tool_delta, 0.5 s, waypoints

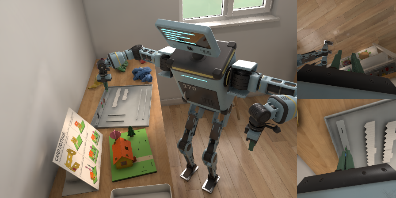R -448 967 1614, -1 100 -3, 100 1 -7, 2. L 431 884 798, 0 100 0, -60 0 -80, 30. Base. Camera 1036, -6 57 82, 100 10 0

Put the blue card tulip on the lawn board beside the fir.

R490520471500500499498 L500500500 B500500500
